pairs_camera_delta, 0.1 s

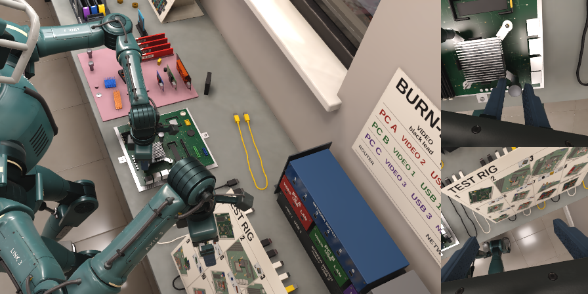R -33 171 878, 7 56 82, 22 80 -56, 110. L -225 44 1316, -11 59 80, 7 81 -58, 25. Base. Camera 1170, 11 -59 -80

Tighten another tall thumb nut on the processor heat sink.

R: position x=+0 y=+0 z=+0 | L: position x=+0 y=+0 z=+0 rotation rx=+3.3 ry=-18.2 rz=-24.8 | base forward=+0 left=+0 turn_left=+0.0
